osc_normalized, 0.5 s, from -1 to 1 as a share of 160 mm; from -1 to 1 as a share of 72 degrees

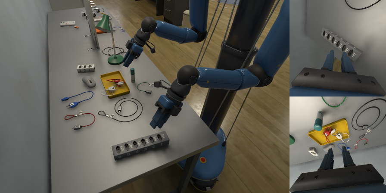R 411 -312 175, 52 -23 -82, 40 92 0, 30. L 514 74 122, 56 -4 -83, -82 5 -56, 26. Base. Camera 799 387 664, -43 -59 -68, -80 60 -1

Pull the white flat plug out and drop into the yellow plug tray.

done
